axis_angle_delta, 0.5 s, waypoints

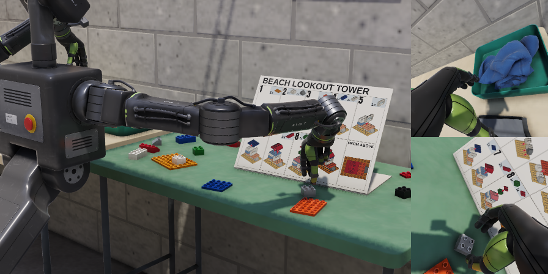R 424 -571 54, 1 0 -100, 72 69 1, 49, tips 15 15 124, 24 79 125, 6 79 125, -10 40 66, -21 40 59. L 450 413 250, 0 0 -100, -92 -39 0, 96, tips 15 12 123, 21 -106 124, 4 -106 125, -13 -107 122, -28 -104 102. Base. Camera -941 -1349 564, 74 62 -25, 64 -77 -1

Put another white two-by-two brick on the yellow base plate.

right position: -0.4 0.1 -3.2; rotation: -0.06 0.03 1.00 3.2; gripper: 4.3; thumb: 0.0 0.2 0.0; index: 0.0 -0.3 0.0; middle: 0.0 -0.2 0.1; ring: 0.0 0.0 0.1; little: 0.0 0.0 0.1
left position: 0.0 0.0 0.0
base: 0.0 0.0 0.0
